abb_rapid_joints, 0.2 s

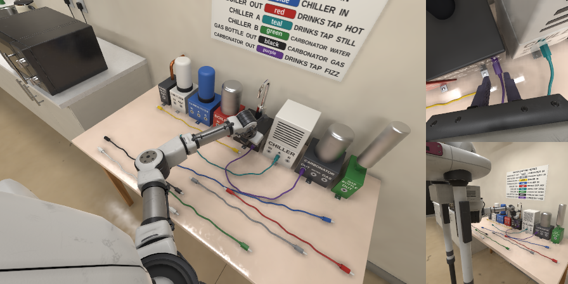R joints -57 80 85 86 -70 -70 -22, 892 123 102, 43 -6 -90, -13 -99 0, 28. Torso joints 679. Base. Camera 267 -66 829, 54 35 -76, 57 -82 3
MoveAbsJ [-56.8,80.0,84.7,86.4,-69.8,-70.5,-22.4], vmax, fine, tool0;
g_MoveTo 27.6;
Set_torso [679.3];
Set_base [0.0,0.0,0.0];

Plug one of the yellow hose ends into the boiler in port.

MoveAbsJ [-60.0,80.7,84.1,86.7,-77.2,-69.3,-5.0], vmax, fine, tool0;
Set_torso [677.5];
